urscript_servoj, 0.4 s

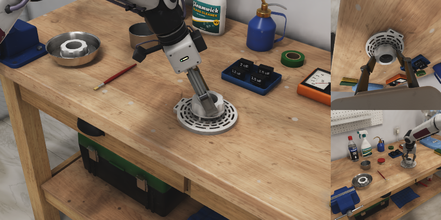R joints -4 52 72 -27 41 65, 736 -28 54, 31 -28 -91, 67 74 0, 73. Camera -15 -525 685, 62 51 -60, 63 -78 0
servoj([-0.0776, 0.9139, 1.2624, -0.4732, 0.7199, 1.1286])
rq_move(126)

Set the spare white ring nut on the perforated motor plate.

servoj([-0.1032, 0.9952, 1.0831, -0.4648, 0.9355, 1.3916])
rq_move(105)
